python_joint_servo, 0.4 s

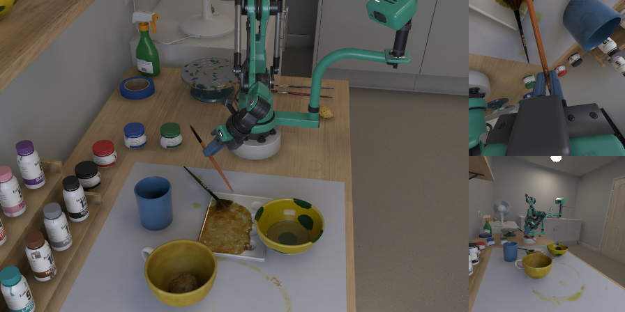R joints -8 1 127 -38 101 -45, 241 -76 146, -11 -62 -78, 77 -55 33, 8. Camera 1190 133 865, -79 -13 -60, -16 99 0
arm.servo_j([-0.137, 0.010, 2.209, -0.660, 1.765, -0.778])
arm.gripper.move(0.008)

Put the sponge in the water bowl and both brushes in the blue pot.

arm.servo_j([-0.034, 0.100, 2.173, -1.002, 1.537, -1.260])
arm.gripper.move(0.000)
